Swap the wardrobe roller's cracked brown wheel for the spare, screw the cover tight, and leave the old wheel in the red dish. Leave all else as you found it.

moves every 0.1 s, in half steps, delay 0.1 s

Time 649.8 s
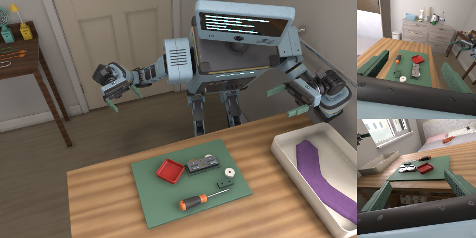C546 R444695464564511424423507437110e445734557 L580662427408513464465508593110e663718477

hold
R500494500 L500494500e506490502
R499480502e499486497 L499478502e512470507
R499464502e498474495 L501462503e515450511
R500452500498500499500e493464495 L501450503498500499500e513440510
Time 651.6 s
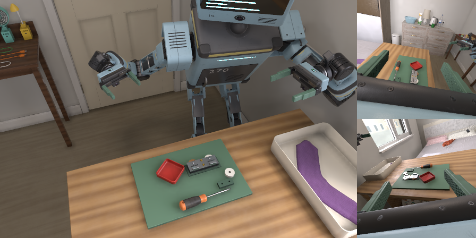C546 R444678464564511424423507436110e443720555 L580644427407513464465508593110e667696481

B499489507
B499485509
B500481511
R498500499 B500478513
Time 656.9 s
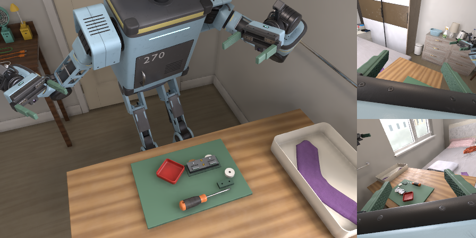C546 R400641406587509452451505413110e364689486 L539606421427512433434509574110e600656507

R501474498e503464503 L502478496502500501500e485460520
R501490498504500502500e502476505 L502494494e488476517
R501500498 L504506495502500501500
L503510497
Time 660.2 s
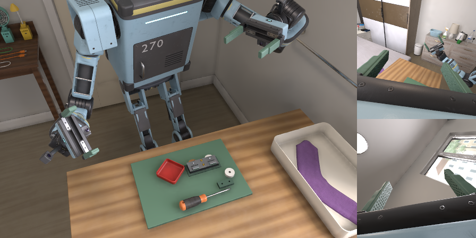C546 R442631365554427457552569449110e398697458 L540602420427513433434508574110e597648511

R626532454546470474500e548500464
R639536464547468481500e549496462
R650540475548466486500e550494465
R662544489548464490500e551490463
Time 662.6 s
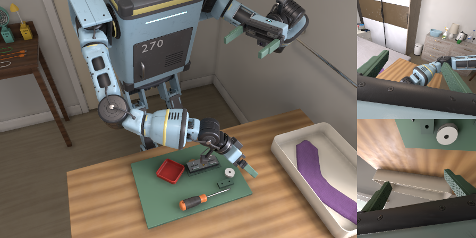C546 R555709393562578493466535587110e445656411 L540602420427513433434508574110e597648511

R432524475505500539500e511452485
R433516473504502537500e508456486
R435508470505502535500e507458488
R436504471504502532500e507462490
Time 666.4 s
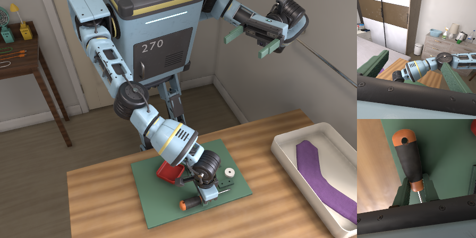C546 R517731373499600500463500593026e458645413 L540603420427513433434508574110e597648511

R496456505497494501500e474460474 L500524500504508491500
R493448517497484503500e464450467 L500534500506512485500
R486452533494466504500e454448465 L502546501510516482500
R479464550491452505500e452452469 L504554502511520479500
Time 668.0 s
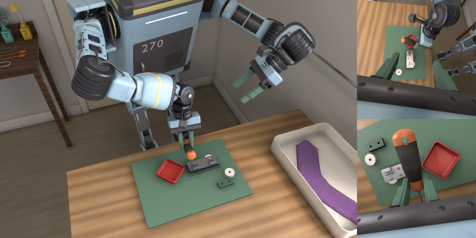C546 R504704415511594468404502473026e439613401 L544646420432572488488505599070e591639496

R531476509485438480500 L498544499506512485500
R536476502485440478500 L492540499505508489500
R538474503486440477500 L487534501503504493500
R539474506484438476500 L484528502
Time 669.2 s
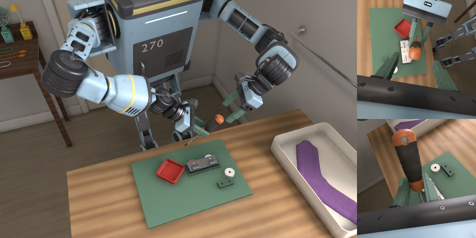C546 R522690420576565499499500400026e422609399 L536667421441580499498500600070e586645493

hold
hold
hold
L492512499502500501480
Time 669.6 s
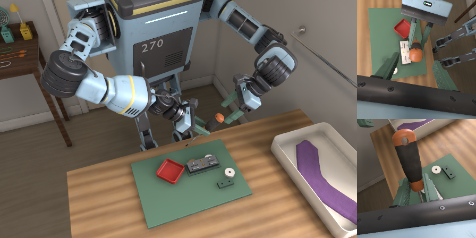C546 R523689420576565500501500400026e422609399 L536668421441580499498500600070e586645493

L483526499504496502500
L468544499504494502500
L459554500504492502500
L459552500504492502500
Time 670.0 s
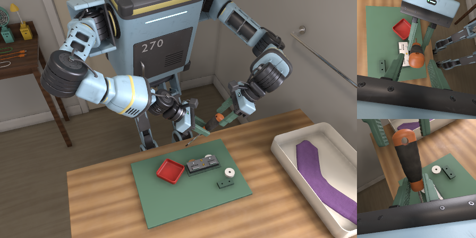C546 R523690420576565500501500400026e422609399 L531675420440580499495497600050e585648493

L465542500504494502500
L478528499
L489516500
hold
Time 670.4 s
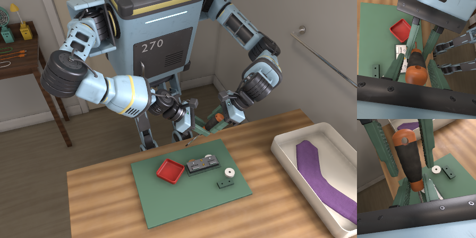C546 R523689420576565500501500400026e422609399 L524683420439579499492495600050e581654493

hold
L500500500500500500460
L500500500500500500460
L500500500500500500460
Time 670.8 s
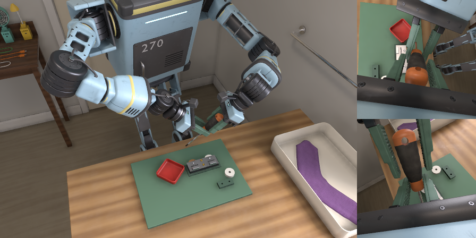C546 R523689420576565500501500400026e422609399 L524683420439579499492495600037e581654493

L500500500500500500468
hold
hold
R500500500500500500524
hold
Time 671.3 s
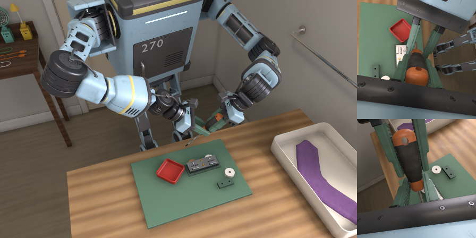C546 R523690420576565500501500400033e422609399 L524683420439579499492495600032e581654493

hold
hold
R496496500
R488490502
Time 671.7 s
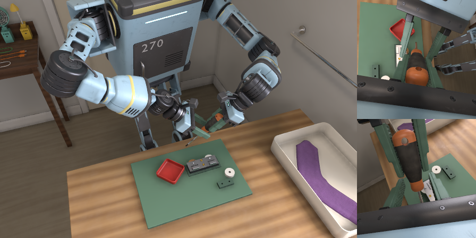C546 R523689420576565500501500400050e421609399 L524683420439579499492495600032e581654493

R476484496500498500500
R463480491500496500500
R450492479500492500500 L498498499500500496500
R446516459500484500500 L495498496500500489500
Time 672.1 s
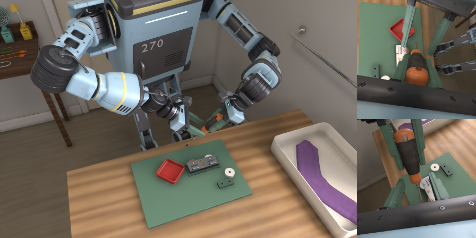C546 R517686419576565502503499400050e416606399 L524683420439580499492495600032e581654493

R442540442500476500500 L491494492501500478500
R439554430502472501500 L488492486501498468500
R443560434502472501480 L487490486502498460500
R455558444500476500500 L485488485502500455500
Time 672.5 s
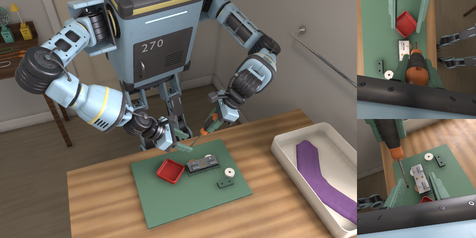C546 R502696404574565518523500403048e405609400 L522682418459591499490497599032e578647486

R475552463500482500500 L486486483503500453500
R501542483500490500500 L487486484503498453500
R520536500500496500500 L490494487502500460500
R529532508 L493510491502500470500
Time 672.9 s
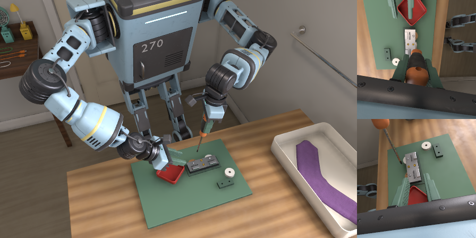C546 R501706400572565524532500405030e407617399 L519679415492600500489499599032e569637476

R532532512 L493520495501500483500
R532532512 L496522498499500491500
R531530509 L500518500
R528530510
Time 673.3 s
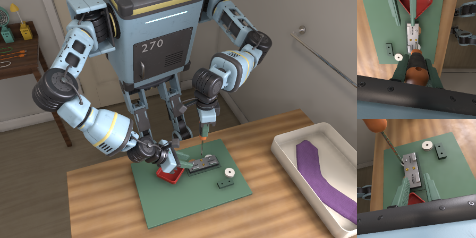C546 R507712402572565524532500405030e412623399 L518683414501600500488500599032e565637474

R523524508 L500502500
R517518507
R509510504
R504504502
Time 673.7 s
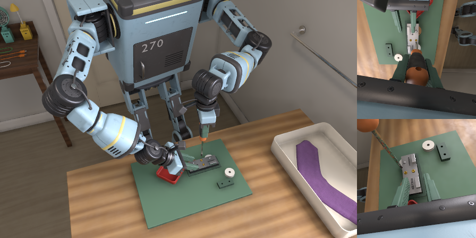C546 R511717403572565524532500405030e416628399 L518684414500600500488500599032e565637474

hold
hold
R504508502500500500494 L500506500500536500500
R507518503 L503512499499574502500
R508528506 L504514500501588503500
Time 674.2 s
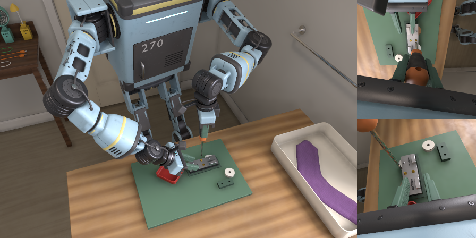C546 R512718403572565524532500405030e417629399 L518685414500600500499500600032e565637474

R511530505500498500500 L504514500501586503500
R509526504 L502512501500574500500
R506516502 L500508500500556500500
R502508501 L500504500500532500500
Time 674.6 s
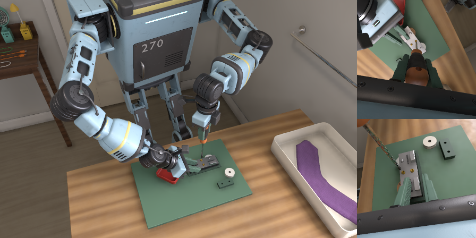C546 R514724404572565525533500405024e420634400 L519688414500600501557500583032e566636474

R500502500500500500476
L500500500500502500500
hold
hold
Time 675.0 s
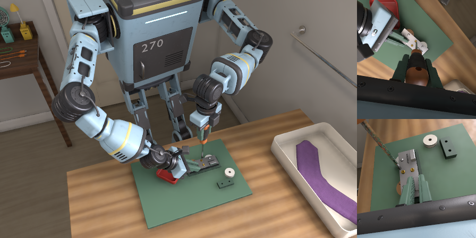C546 R514725405572565525533500406010e420635400 L519688414500600501568500573032e566636474

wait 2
L498498499500538500500
L499496497499578502500
L500496496499592502500e499496497
L500498496500590500500
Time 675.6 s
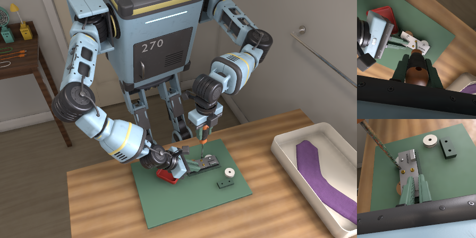C546 R514725404572565525533500406010e420635400 L518688413500600500590500544032e566635474

L498500499500578500500
L498498499500560500500
L500500500502534501500
hold
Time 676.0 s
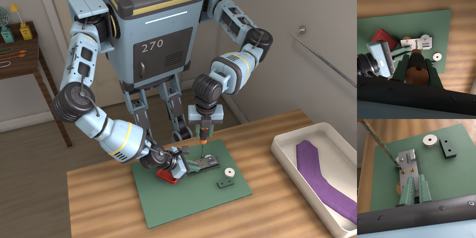C546 R514725404572565525533500406010e420635400 L518688413500600500600500494032e566634473

L500500500
hold
hold
L500502500
L501506498
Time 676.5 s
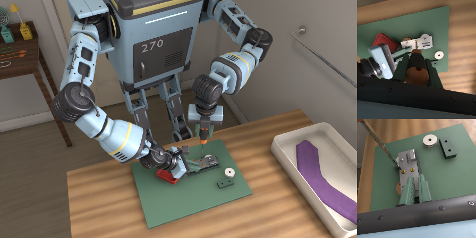C546 R514725404572565525533500406010e420635400 L518688413500600501600500492032e566634473

L501510498
L500510500
L500508500
L500506500
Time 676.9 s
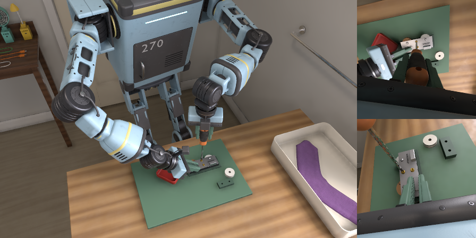C546 R514725404572565525533500406010e420635400 L518690413500600501600500492032e565635473

L500506500
L500506500
hold
R500500500
hold
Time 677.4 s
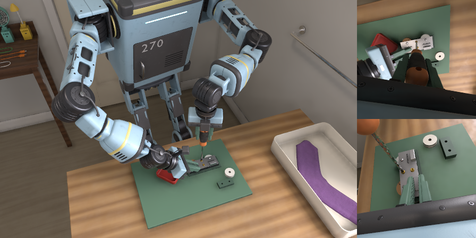C546 R514725404572565525533500406010e420635400 L518691413500600501600500492032e565635473

hold
L500504500498450499500
L502504501498402499500
L502506501498382499500
L502502501501380498500
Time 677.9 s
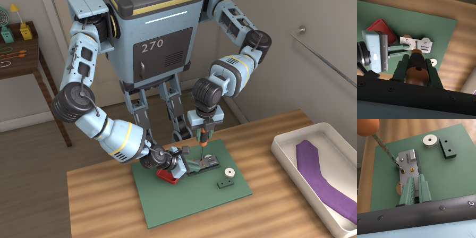C546 R514725404572565525533500405010e420635400 L518691413500600501588500547032e566637474

L499502502501378498500
L501502503499378497500e498522504
L501502503499378497500
L501502503500378500500
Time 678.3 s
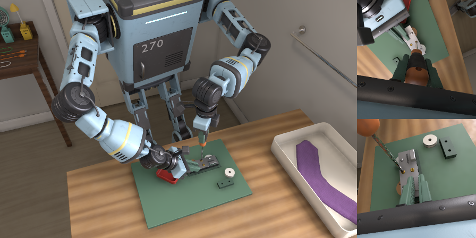C546 R514725404572565525533500405010e420635400 L518691413500600500518500598032e565640474

L499502502501380498500
L499502502501380498500
L499502502501380498500
L499502502501380498500
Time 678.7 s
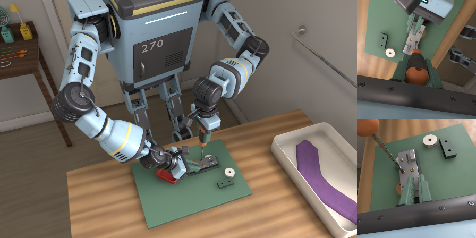C546 R514725404572565525533500405010e420635400 L518691414500600500434500575032e564643475

L497502501501380498500e488526503
L497502501501380498500
L497502501501380498500
L498502499500380500500
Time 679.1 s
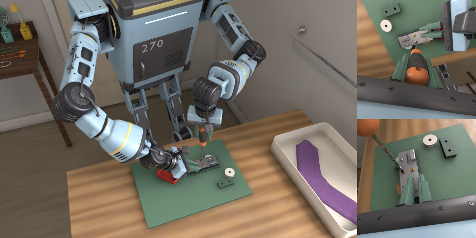C546 R514725404572565525533500405010e420635400 L518691414500600500400500496032e562648476

L498502499500380500500
L498502499500380500500
L498502499501380498500e479528504
L498502499500380500500
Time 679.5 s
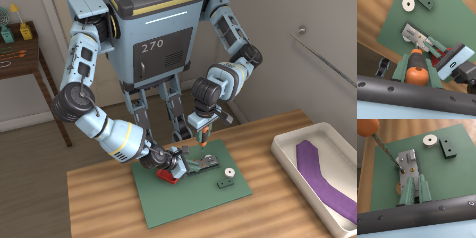C546 R514725404572565525533500405010e420635400 L518691413501600500441500419032e559653476

L499502497500380500500
L499500497500388500500
L498496499500428500500
L500492500499482502500e507492499
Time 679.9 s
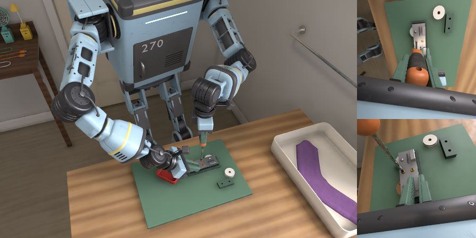C546 R514725404572565525533500405010e420635400 L518691413501600500512500401032e555657477

L498492499501546503500e536452492
L500498500501594503500e544436488
L504500502501614503500
L501500503499620502500
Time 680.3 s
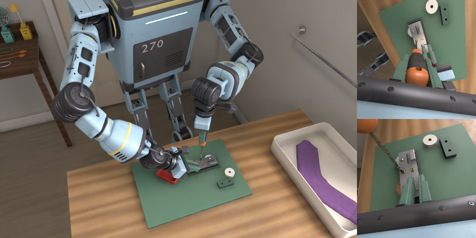C546 R514725404572565525533500405010e420635400 L518690413500600501457501410032e562647475

L499500502499622502500
L501500503499620502500
L502498501501620503500
L502498501501620503500
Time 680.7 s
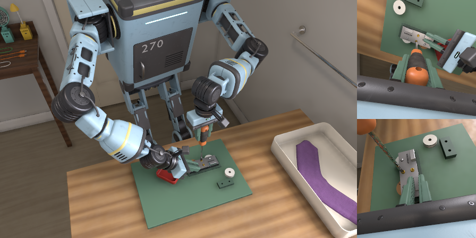C546 R514725404572565525533500406010e420635400 L518690414500600500406500466032e564644475

L502500501499620502500
L502500501499620502500
L502500501499620502500
L502500501499620502500
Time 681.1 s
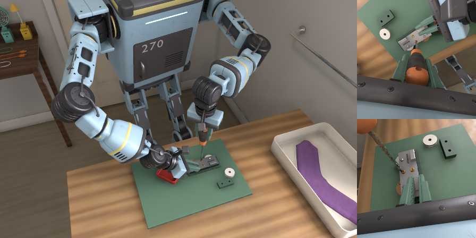C546 R514725404572565525533500406010e420635400 L518690414500600500421500562032e566639474

L503500499499620502500
L501500498501620503500
L501498498501618503500
L501500498499614502500
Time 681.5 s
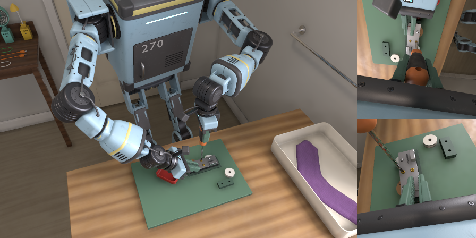C546 R514725404572565525533500406010e420635400 L518690414499600501499499600032e566636474

L501500498499614502500
L501498498500616500500
L499500497500616500500
L498500499499614502500
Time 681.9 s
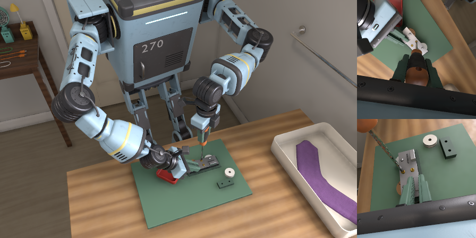C546 R514725404572565525533500405010e420635400 L518690413500600500575500567032e566633473

L500500500501614503500
L500500500501614503500
L499502497500578500500
L500506500498524499500
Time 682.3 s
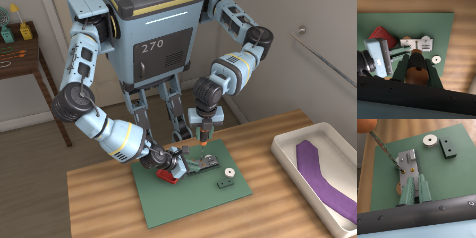C546 R514725404572565525533500405010e420635400 L518690413500600501600500502032e566632473

L500506500500494500500
L500506500
hold
hold
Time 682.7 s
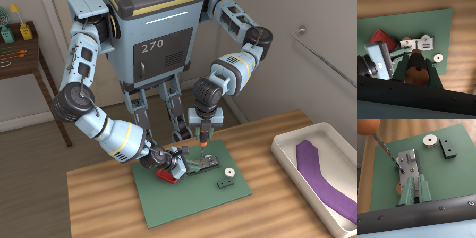C546 R514725404572565525533500405010e420635400 L518691413500600501600500501032e566632473

L500504500500452500500
L502504501499402497500
L501504503499382497500e500518504
L501504503498380499500
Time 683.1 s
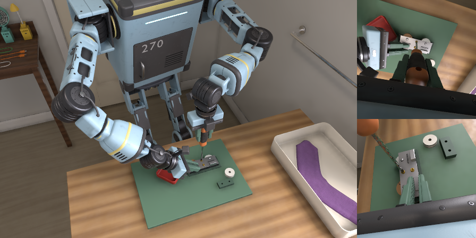C546 R514725404572565525533500405010e420635400 L518691413500600501590499544032e566633473

L501504503500380500500
L501504503500380500500
L499504502501380498500
L499504502501380498500
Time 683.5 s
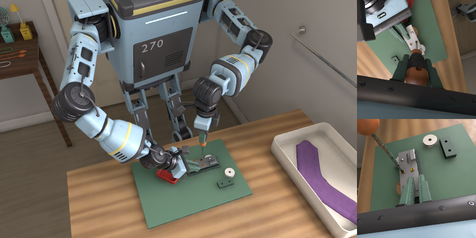C546 R514725404572565525533500405010e420635400 L518691413500600500512500599032e566636474

L499504502501380498500
L499504502500380500500
L499504502500380500500
L497502501501380498500
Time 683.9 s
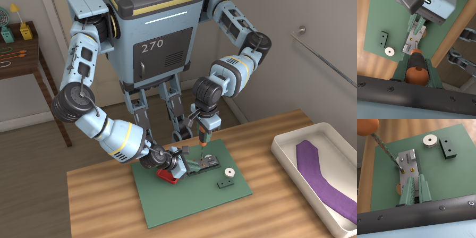C546 R514725404572565525533500405010e420635400 L518691414500600500431500572032e566639474

L497502501501380498500
L497502501501380498500e492524503
L497502501500380500500
L497502501501380498500
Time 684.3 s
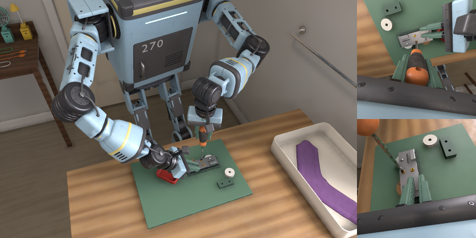C546 R514725404572565525533500405010e420635400 L518691414500600500400500493032e564643475

L498502499501382498500
L498502499501382498500
L498502499500380500500
L498502499500382500500
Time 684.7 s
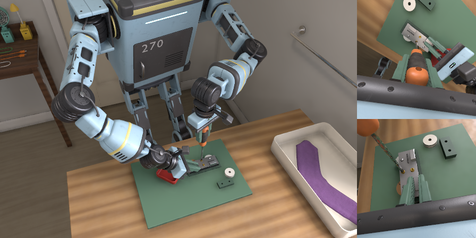C546 R514725404572565525533500405010e420635400 L518691413501600500434501425032e563645475

L499502497500382500500
L501500498500390500500
L500498500500430500500
L498494499500482500500
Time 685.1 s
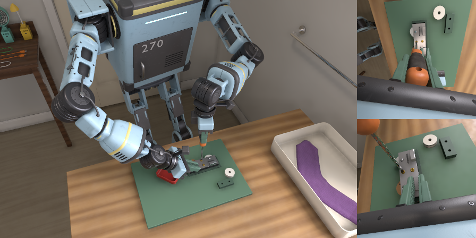C546 R514725404572565525533500405010e420635400 L518691413500600500512500401032e561650476

L497494501499546502500e511476496
L499498502501596503500
L502500501501616503500
L502500501499620502500
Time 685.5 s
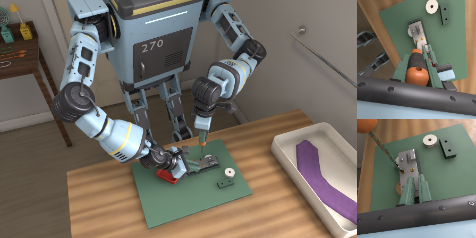C546 R514725404572565525533500405010e420635400 L518690413500600501457501410031e563645475

L501500503499620502500
L501498503499618502500
L499500502499620502500
L502500501499622502500
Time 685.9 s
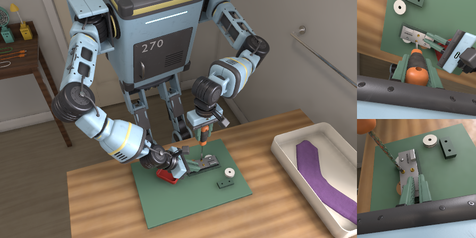C546 R514725404572565525533500405010e420635400 L518690414500600500406500466031e564642475

L502500501499622502500
L502500501501620503500
L500498500501620503500
L502500501499618502500
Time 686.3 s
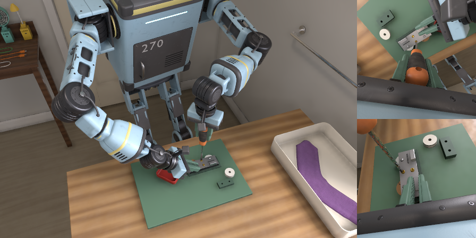C546 R514725404572565525533500405010e420635400 L518690414500600501422499562031e566637474

L502500501499618502500
L503500499499616502500
L501500498499614502500
L501500498500614500500
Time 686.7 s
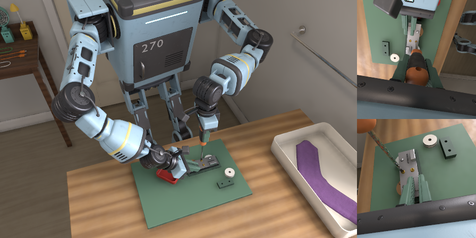C546 R514725404572565525533500405010e420635400 L518690414500600500486500599031e567635474

L501500498500614500500
L499498497501614503500
L501500498501616503500
L499500497499616502500
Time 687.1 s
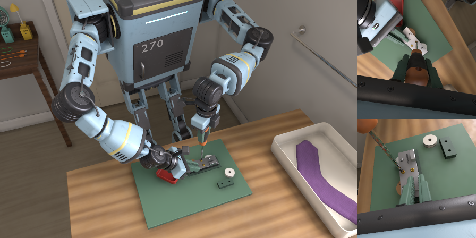C546 R514725404572565525533500405010e420635400 L518690413500600501573500568031e566632473

L499500497499614502500
L498498499500614500500
L500502500500584500500
L500506500500528500500
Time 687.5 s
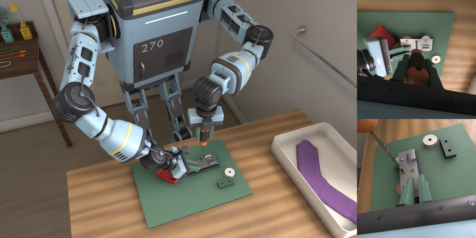C546 R514725404572565525533500405010e420635400 L518690413500600500600500498031e566631473

L500506500500496500500
L500504500500492500500
hold
hold
